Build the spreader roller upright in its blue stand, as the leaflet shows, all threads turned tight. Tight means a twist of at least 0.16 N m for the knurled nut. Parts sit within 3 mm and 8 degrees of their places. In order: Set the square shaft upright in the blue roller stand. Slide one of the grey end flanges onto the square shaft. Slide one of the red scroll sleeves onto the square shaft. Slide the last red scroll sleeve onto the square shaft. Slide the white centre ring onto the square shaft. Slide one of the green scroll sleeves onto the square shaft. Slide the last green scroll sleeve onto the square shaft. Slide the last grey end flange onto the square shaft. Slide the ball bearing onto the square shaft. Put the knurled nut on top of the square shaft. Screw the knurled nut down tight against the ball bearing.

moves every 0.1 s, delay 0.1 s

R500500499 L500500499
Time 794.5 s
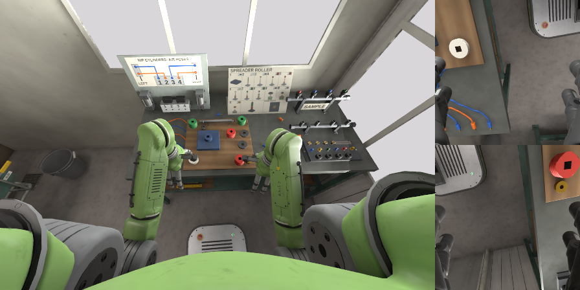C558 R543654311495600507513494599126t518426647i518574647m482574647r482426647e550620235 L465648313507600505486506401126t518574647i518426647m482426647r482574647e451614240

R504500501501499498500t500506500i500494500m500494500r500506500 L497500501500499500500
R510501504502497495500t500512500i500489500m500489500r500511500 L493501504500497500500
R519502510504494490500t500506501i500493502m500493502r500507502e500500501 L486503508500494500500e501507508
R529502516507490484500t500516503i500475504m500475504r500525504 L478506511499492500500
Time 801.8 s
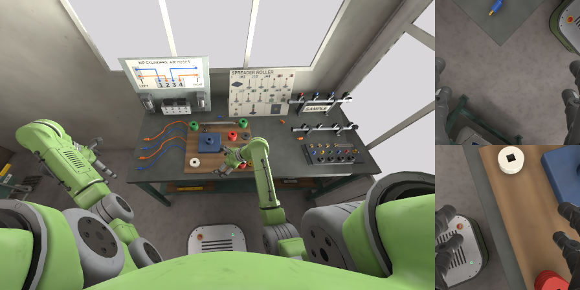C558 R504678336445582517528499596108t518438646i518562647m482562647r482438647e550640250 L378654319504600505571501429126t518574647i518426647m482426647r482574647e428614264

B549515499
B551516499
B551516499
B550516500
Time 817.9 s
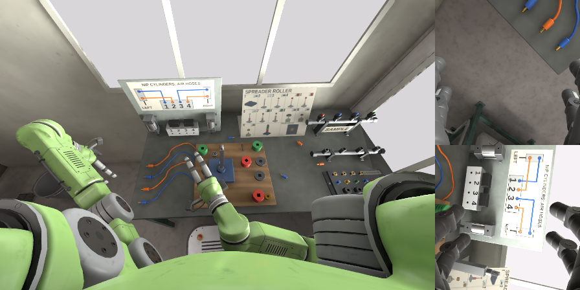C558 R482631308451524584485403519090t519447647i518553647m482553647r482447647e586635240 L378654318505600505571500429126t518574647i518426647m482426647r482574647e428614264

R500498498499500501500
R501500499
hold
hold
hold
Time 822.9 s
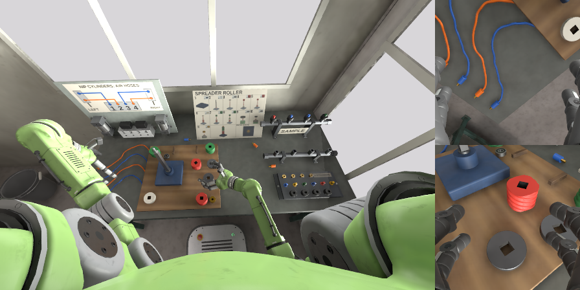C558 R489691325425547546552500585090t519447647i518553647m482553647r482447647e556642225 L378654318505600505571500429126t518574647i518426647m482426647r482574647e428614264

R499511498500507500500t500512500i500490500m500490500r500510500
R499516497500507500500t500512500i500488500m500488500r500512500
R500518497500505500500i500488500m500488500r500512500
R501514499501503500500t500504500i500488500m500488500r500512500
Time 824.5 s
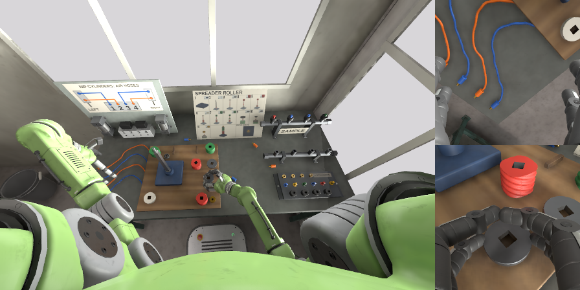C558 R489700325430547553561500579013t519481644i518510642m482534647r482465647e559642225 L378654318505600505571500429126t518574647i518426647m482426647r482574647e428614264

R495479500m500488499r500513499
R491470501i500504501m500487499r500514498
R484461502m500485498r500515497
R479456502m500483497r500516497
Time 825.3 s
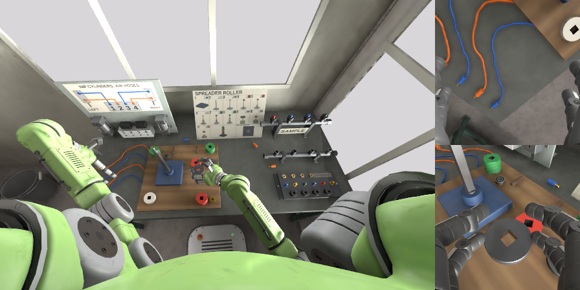C558 R474670327430547554561500579037t519473647i518527647m482534648r482466648e562640231 L378654318505600505571500429126t518574647i518426647m482426647r482574647e428614264

R474451503m500477494r500522494e488503523
R474452502m500476494r500524494e484503525
R474452502m500475493r500525493e480501526
R474452502m500474493r500526493e476498528
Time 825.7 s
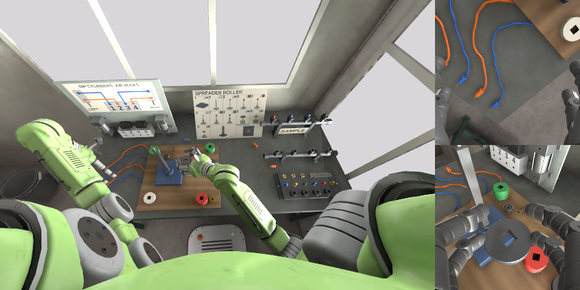C558 R464651328430547554561500579037t519473647i518527647m482534648r482466648e558641239 L378654318505600505571500429126t518574647i518426647m482426647r482574647e428614264

R473454502m500472492r500527492
R473458503m500471491r500528491
R472467503m500470491r500529491
R470478502m500469490r500530490
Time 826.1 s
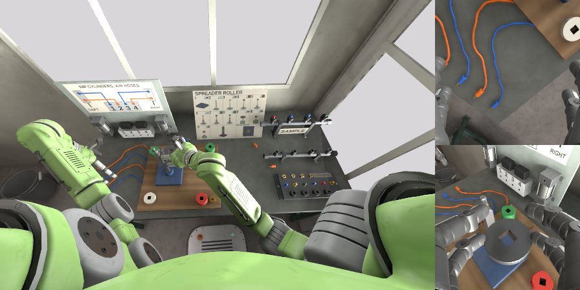C558 R452632330430547554561500579037t519473647i518527647m482534648r482466648e546639251 L378655318505600505571500429126t518574647i518426647m482426647r482574647e428614264

R470491502m500468489r500531489
R473500502m500467489r500532489
R480503502m500466488r500533488
R488502501m500465488r500534488
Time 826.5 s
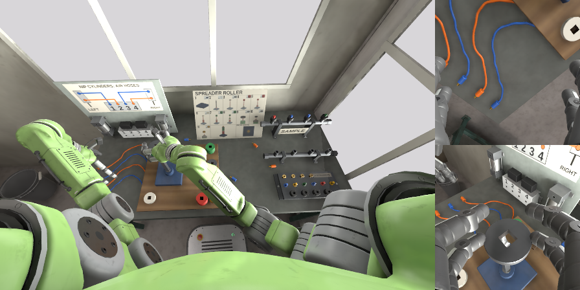C558 R437628331430547554561500579037t519473647i518527647m482533648r482466647e535637259 L378655318505600505571500429126t518574647i518426647m482426647r482574647e429614263

R495501499m500464487r500535487
Rm500463486r500536487
Rm500463485r500537486
Rm500462485r500538486
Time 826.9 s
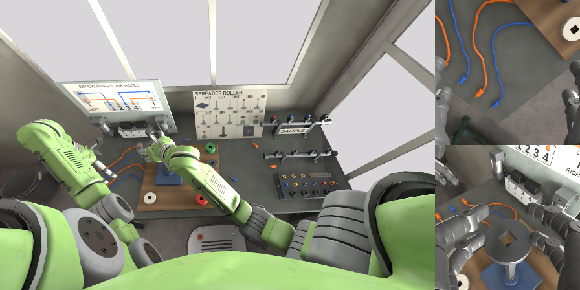C558 R435628332430547553561500580037t519473647i518527647m482533647r482466647e534637259 L378654318505600505571500429126t518574647i518426647m482426647r482574647e429614263

Rm500461485r500540485
R502501499
R503503499m500460484r500541484
R503508499m500459484r500542484
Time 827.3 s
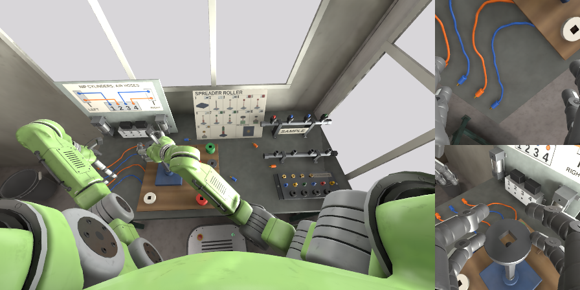C558 R435629332430547553561500580037t519473647i518527647m482533647r482466647e534637259 L378655318505600505571500429126t518574647i518426647m482426647r482574647e429614263

R502514499m500458484r500543484
R502517499m500458483r500543483
R501518498
R501523498
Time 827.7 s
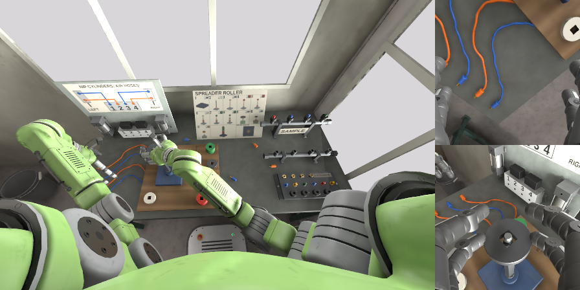C558 R435637332430547553561500580037t519473647i518527647m482533647r482466647e536638257 L378654318505600505571500429126t518574647i518426647m482426647r482574647e428614263

R501531499
R502539499
R502542499
R502543498
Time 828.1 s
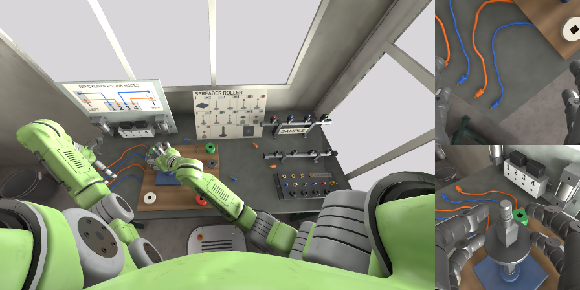C558 R435653332430547553561500580037t519473647i518527647m482533647r482466647e540641254 L378654318505600505571500429126t518574647i518426647m482426647r482574647e428614263

R501543499
R501543499
R501543499
R501541498
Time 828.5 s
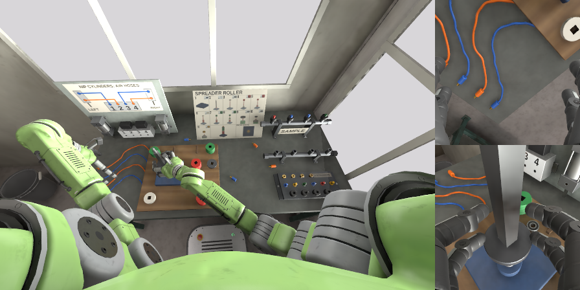C558 R435673332430547553561500580037t519473647i518527647m482533647r482466647e542643253 L378654318505600505571500429126t518574647i518426647m482426647r482574647e428614263

R502537498
R502527499
R502516499
R501505499
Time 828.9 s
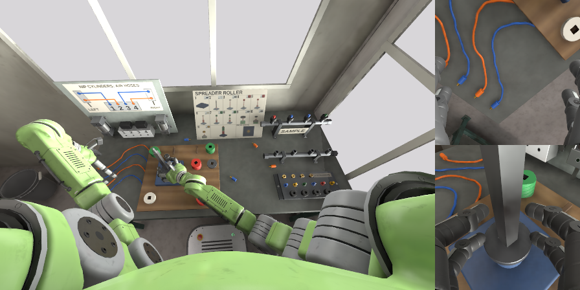C558 R435685332430547553561500580037t519473647i518527647m482533647r482466647e541643254 L378654318505600505571500429126t518574647i518426647m482426647r482574647e428614263

hold
R501499499
hold
Rt500497500i500503500m500462486r500538486
Rt500482500i500512501m500513501r500487501
Rm500514501r500486501
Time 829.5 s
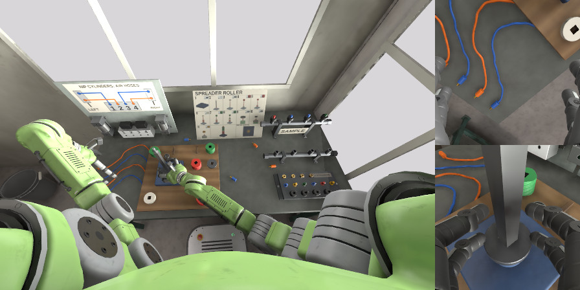C558 R435686332430547553561500580040t519472647i518528647m482533647r482466647e541643254 L378655318505600505571500429126t518574647i518426647m482426647r482574647e428614263

Ri500511500m500514501r500486501
Ri500509499m500511499r500489499
Rm500502499r500498499
R501500499m500498499r500502499
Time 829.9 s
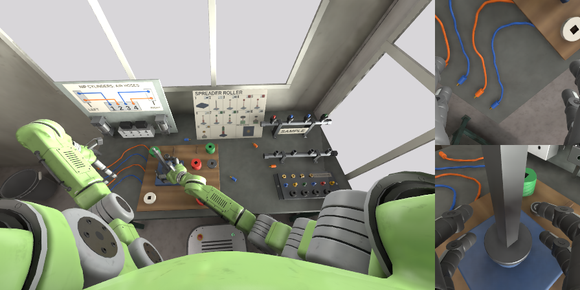C558 R435685332430547553561500580070t519456647i518541647m482548648r482452648e541643254 L378655318505600505571500429126t518574647i518426647m482426647r482574647e428614264

Rm500496499r500504499
hold
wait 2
R504498496t500496500i500504500m500504500r500497500
R509497493t500492500i500508500m500508500r500492500
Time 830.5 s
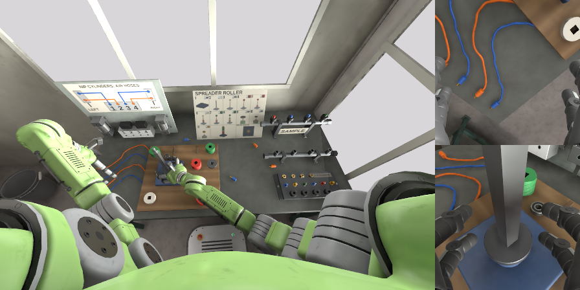C558 R435685332430547553561500580073t519455647i518544647m482544647r482455647e542644253 L378654318505600505571500429126t518574647i518426647m482426647r482574647e428614263

R515496489
R520494485500499500500
R527493480500497500500
R533494475500496499500
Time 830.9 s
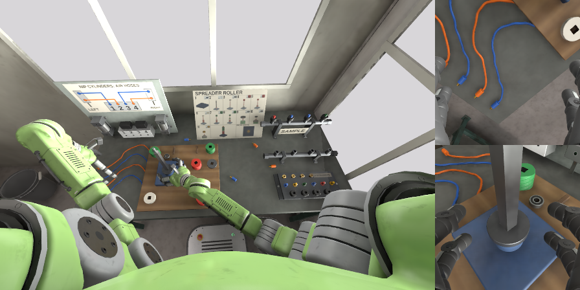C558 R442684326429548552560500580087t519448647i518551647m482552647r482448647e551644247 L378654318505600505571500429126t518574647i518426647m482426647r482574647e428614263

R537494471499493499500
R540494469499491498500
R543494467499490498500
R543495466498489498500
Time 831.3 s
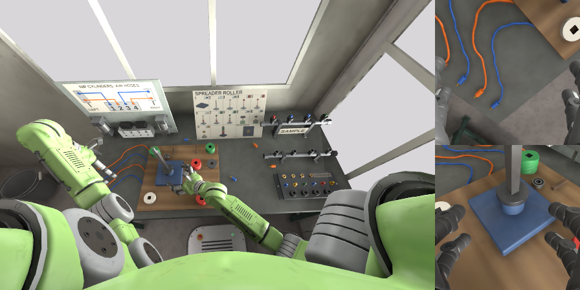C558 R459681313426550544551500586088t519448647i518552647m482552647r482448647e565641234 L378654318505600505571500429126t518574647i518426647m482426647r482574647e428614264

R542496467498488498500
R540497469499488497500
R532502474500490498500
R523507481499492498500
